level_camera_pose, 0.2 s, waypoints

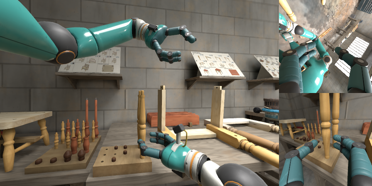R 29 165 360, -62 0 78, 78 0 62, 39, tips 0 -29 145, 12 27 147, -12 28 147. L 132 -137 310, 65 57 -51, 66 -75 0, 48, tips 0 33 145, 12 -32 146, -12 -32 146. Base. Head 5 0. Camera 960, 0 0 100, 100 0 0
R507541340438500578578500562039t500500500i500500500m500500500 L533466328565557449566425500048t500500500i500500500m500500500 B500500500 E500500

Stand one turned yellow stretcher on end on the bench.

R505541342438500578578500562039 L533466327m500499500
